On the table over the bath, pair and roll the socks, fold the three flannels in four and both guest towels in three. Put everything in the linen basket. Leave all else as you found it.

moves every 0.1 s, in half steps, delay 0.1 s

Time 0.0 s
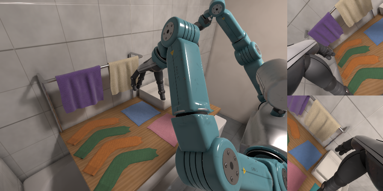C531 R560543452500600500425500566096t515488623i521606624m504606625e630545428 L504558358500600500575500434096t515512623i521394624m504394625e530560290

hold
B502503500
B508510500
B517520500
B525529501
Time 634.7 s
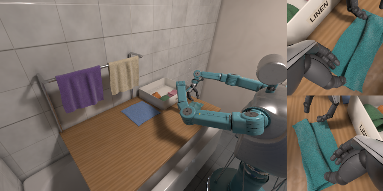C531 R613668523537585463407535489031t515524625i521570626m504570626e684622520 L585668487545580460532444424030t515476625i521431626m504430625e566634417

R504478513517500519500 L483478499523506520500
R508480512516500518500 L486478494524508518500
R511482509513494518500 L488480489522512515500
R514484506510490518500 L489484485520518514500
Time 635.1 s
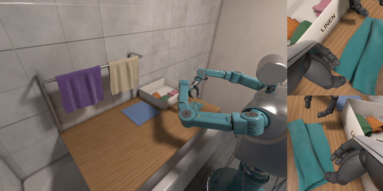C531 R614664526525593475403523491031t515524625i521570626m504570626e694619526 L581664486531591473533463413030t515476625i521431626m504430625e562634410

R517486507510488518500 L490484482519522512500
R521486505510486518500 L490484480521522511500
R525488504509486516500 L488484478521522511500
R528490502509488516500 L487488477518520511500
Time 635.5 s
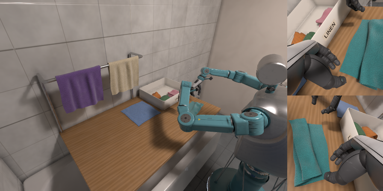C531 R618661527515598484402512483031t515524625i521570626m504570626e704620529 L578661482519597483521480404030t515476625i521431626m504430625e559635400

R528492502509488516500 L487488477516518509500
R527492500509490513500 L488490478515516508500
R521496500505492509500 L490494482511514506500e492496464
R516498499503494506500 L494496487507510505500
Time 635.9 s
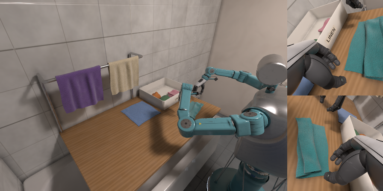C531 R623660527506599491403504476031t515524625i521570626m504570626e713621531 L575659478511599493510492401030t515476625i521431626m504430625e557635392

R508500500 L496498493
R503500500501500501500
R500500500
hold
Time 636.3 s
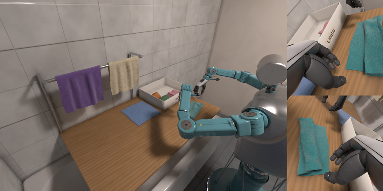C531 R624660527504600492403502475031t515524625i521570626m504570626e715622531 L575659477510599494508493401030t515476625i521431626m504430625e556634390

L503500500t500502500i500498500m500498500
L516500497504496502500t500507500i500492500m500493500
L532502490508494503500t500513500i500487500m500488500
L547504487514490506500t500516500i500484500m500484500
L559508485518486508500t500513500i500488500m500487500
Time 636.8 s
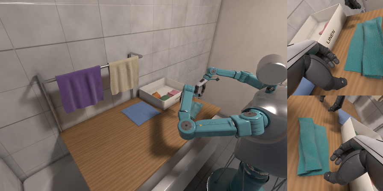C531 R624660527504600492403502475031t515524625i521570626m504570626e715622531 L579659476508600498511497401049t515485625i521421626m504421626e556636388

L566518484519482510500
L566524484522480513500
L562532488525480513500
L553538493526480511500
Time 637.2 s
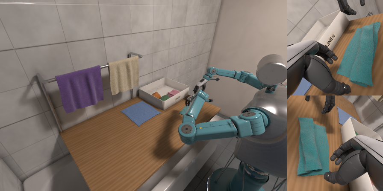C531 R624660527504600492403502475031t515524625i521570626m504570626e715622531 L593663473499599515524514404069t515495625i521411626m504411626e559643386

L541542498526480511500
L530542500525480513500
L518544502519486510500
L508544506511492506500
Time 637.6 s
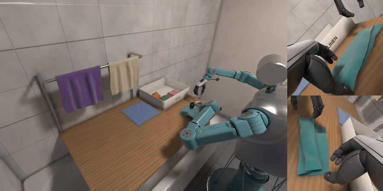C531 R624660527504600492403502475031t515524625i521570626m504570626e715622531 L600672474488594532536534413070t515496625i521411626m504410626e564655387

L501538507
L497528505501498501500
L497516503
hold
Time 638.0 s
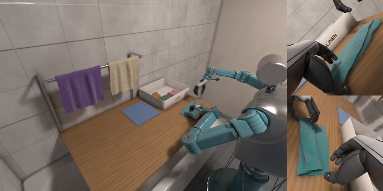C531 R624660527504600492403502475031t515524625i521570626m504570626e715621531 L600679475485593534537537415070t515495625i521411626m504411626e567659385

hold
L497502505e496492501
L492502509
L488502513
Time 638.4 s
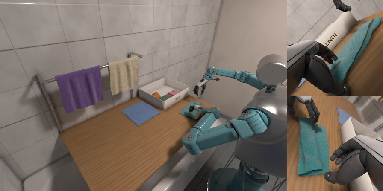C531 R624660527504600492403502475031t515524625i521570626m504570626e715621531 L600679475485593534537537415070t515496625i521411626m504411626e566657386

L486500515
L486498518t500500499
L486496518
L488490516
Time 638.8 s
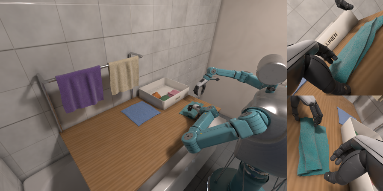C531 R624660528504600492403502475031t515524625i521570626m504570626e715621531 L597679479485593534537537415070t515495624i521411626m504411626e566657387

L489484515
L491482514t500500501
L489482512
L489484512
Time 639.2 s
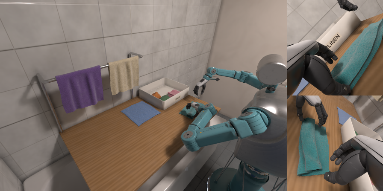C531 R624660527504600492403502475031t515524625i521570626m504570626e715621531 L595676482485593534537537415070t515496624i521411626m504411626e565655389

L491484514
L492484515
L491484516
L491488516
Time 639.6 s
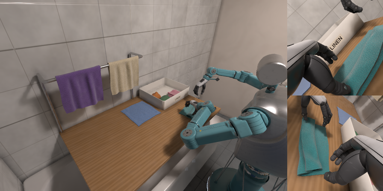C531 R624660527504600492403502475031t515524625i521570626m504570626e715621531 L593672485485593534537537415070t515496625i521411626m504411626e564653392

L490492519
L489496521496500498500
L489498521495500497500
L490500522495500497500e496486520
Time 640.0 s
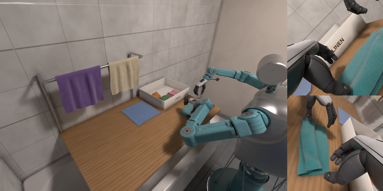C531 R624660527504600492403502475031t515524625i521570626m504570626e715621531 L591671489485594532538535414070t515496625i521411626m504410626e564652395

L490500522495500497500
L490500522493500498500
L490500522492500497500
L492500524495500497500
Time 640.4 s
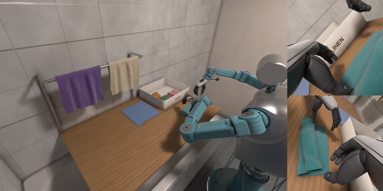C531 R624660527504600492403502475031t515524625i521570626m504570626e715621531 L589671494487595528538530413070t515496625i521411626m504411626e564649400

L492500524497500497500
L493502522499500499500
L492502521
L493504522
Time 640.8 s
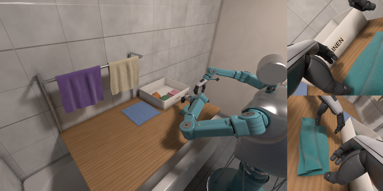C531 R624660527504600492403502475031t515524625i521570626m504570626e715621531 L587671498489596525539527412070t515496625i521411626m504411626e565649403

L493504522
L495504521
L495504521
L496504520
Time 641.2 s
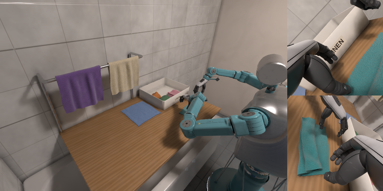C531 R624660527504600492403502475031t515524625i521570626m504570626e715621531 L586672503489596525539527412070t515496625i521411626m504410626e566649407

L496504517
L498504513
L498502510
L500500506
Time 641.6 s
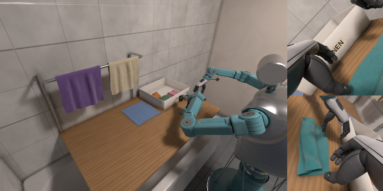C531 R624660527504600492403502475031t515524625i521570626m504570626e715621531 L585673506489596525539527412070t515496625i521411626m504411626e567649409

hold
hold
R500502497501506501500t500498500i500502500m500502500 L501494489497498500500t500499500i500501500m500503500
R502504496503514503500t500493500i500507500m500507500 L504486475495496497500t500494500i500506500m500508500
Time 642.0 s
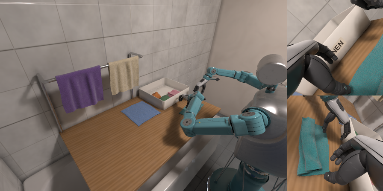C531 R624660527504600492403502476031t515524625i521570626m504570626e716621531 L585673507489596525539527412070t515496625i521411626m504411626e567649409

R502508493505522503500t500492500i500508500m500508500 L506480462493496495500t500490500i500510500m500511500
R502512490505526503500 L510480454490494495500t500491500m500505500
R502514487507530505500 L511484450489492497500t500498500m500504500e487484488
R502516485508532506500e523494501 L514486447488492495500t500498500
